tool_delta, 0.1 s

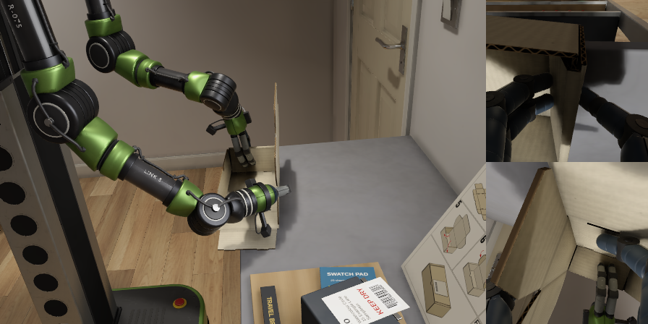R 21 605 942, 33 47 82, -90 41 13, 66, tips 0 -21 147, 12 37 147, -12 87 141. L -36 605 1148, 24 97 -8, 10 6 99, 19, tips 0 16 145, 12 -21 147, -12 -19 147. Base. Camera 1423, -4 47 88, 100 9 0

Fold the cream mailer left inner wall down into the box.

R503505502501501496503t500501499i500505501m500508494 L497503495499500500481t500476486i500527488m500526489 B500500500
